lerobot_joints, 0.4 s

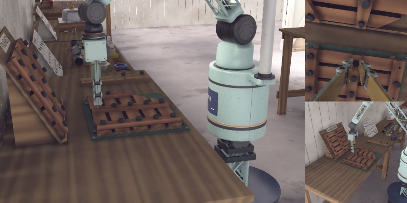R joints -18 36 110 0 33 18, 712 220 84, 0 0 -100, 0 -100 0, 20. Torso joints 65. Base. Camera 857 1799 613, -22 -92 -33, -97 23 -1
{"j1.pos": -18.0, "j2.pos": 36.3, "j3.pos": 110.4, "j4.pos": -0.2, "j5.pos": 33.4, "j6.pos": 18.1, "grip.pos": 11, "t1.pos": 65.0, "forward.pos": 0.0, "left.pos": 0.0, "turn_left.pos": 0.0}

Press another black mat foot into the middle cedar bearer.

{"j1.pos": -18.0, "j2.pos": 38.0, "j3.pos": 110.9, "j4.pos": -0.2, "j5.pos": 31.2, "j6.pos": 18.2, "grip.pos": 0, "t1.pos": 64.7, "forward.pos": -0.1, "left.pos": -0.1, "turn_left.pos": 0.0}
